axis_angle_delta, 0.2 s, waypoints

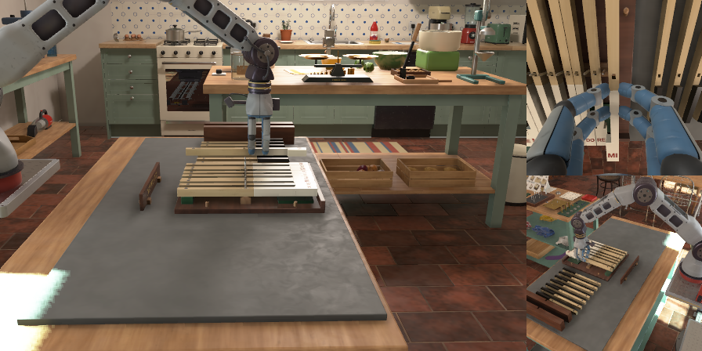R 905 221 915, -1 0 -100, -1 100 0, 7, tips 18 -11 146, 18 12 146, -18 12 146, -18 -12 146. Base. Camera 866 -1159 1286, 4 95 -31, 100 -4 1

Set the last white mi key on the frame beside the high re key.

position: 0.2 -0.3 -0.1; rotation: 0.14 0.99 -0.01 0.5; gripper: 0.0; thumb: 0.0 1.5 -0.7; index: 0.0 -2.3 -1.0; middle: 0.0 -2.1 -1.0; ring: 0.0 2.1 -1.0
base: 0.0 0.0 0.0
